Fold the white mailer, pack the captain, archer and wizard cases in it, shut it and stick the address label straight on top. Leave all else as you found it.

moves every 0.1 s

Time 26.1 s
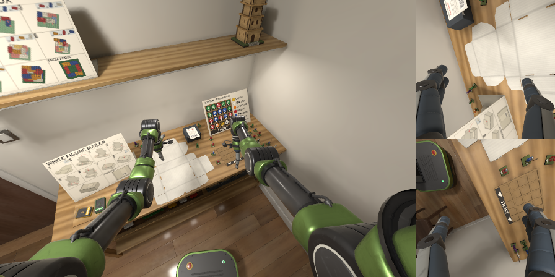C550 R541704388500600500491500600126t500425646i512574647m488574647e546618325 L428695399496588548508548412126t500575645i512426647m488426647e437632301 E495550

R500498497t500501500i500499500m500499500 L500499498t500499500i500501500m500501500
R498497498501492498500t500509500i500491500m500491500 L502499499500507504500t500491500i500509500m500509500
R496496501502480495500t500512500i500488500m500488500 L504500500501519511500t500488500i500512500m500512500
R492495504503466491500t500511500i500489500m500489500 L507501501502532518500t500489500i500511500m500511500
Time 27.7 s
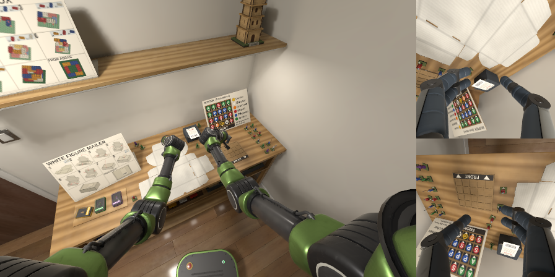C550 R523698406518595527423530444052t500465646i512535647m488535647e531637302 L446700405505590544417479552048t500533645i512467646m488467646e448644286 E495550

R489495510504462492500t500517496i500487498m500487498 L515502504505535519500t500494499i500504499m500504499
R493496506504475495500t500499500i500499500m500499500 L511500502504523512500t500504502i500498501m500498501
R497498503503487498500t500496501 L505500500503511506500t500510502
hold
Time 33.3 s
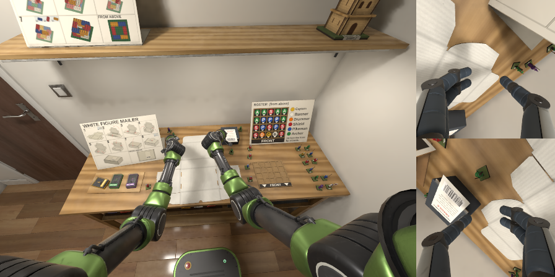C550 R520696409514592535445537426049t500466645i512533647m488533647e534643295 L450700406504588547438465570050t500534645i512467647m488467647e448646282 E495550

hold
hold
R501504489500489498500t500503500i500497500m500497500 L492504488496505510500t500497500i500503500m500503500
R502508481501478496500t500512500i500488500m500488500 L484508476493509519500t500488500i500512500m500512500
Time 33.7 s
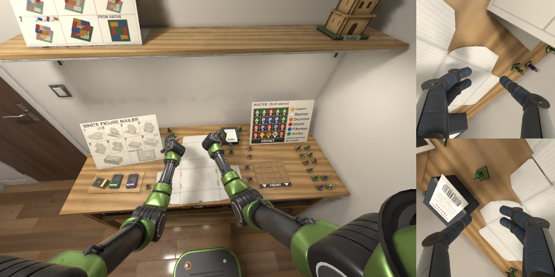C550 R520698407513592536451537421047t500467646i512532647m488532647e535643293 L448701404499590544443463573048t500533645i512468647m488468647e448646281 E495550

R504515481501473493500i500488500m500488500 L480509470491511523500
R504518490501475492500t500512500i500488500m500488500 L482505473492510521500t500488500i500512500m500512500
R503516497500484494500t500503499i500498499m500498499 L488503483494506514500t500498500i500501500m500501500
Rt500512496i500490497m500490497 Lt500492497i500506498m500506498
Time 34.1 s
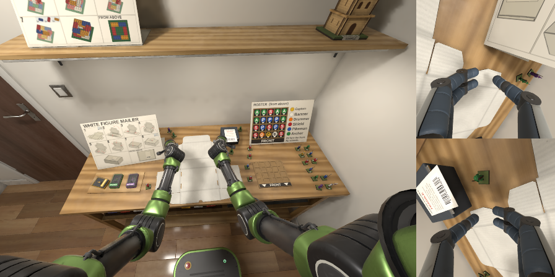C550 R521703404511591540476541412024t500479645i512520647m488520647e539649286 L442703397484591537459459582025t500521645i512479647m488479647e447649276 E495550

Rt500505500i500495500m500495500 L498501499499501502500t500497500i500503500m500503500
Rt500503501i500497501m500497501 Lt500496500i500505500m500505500
Rt500497502i500501501m500501501
Rt500510496i500492497m500492497 Lt500495499i500504499m500504499
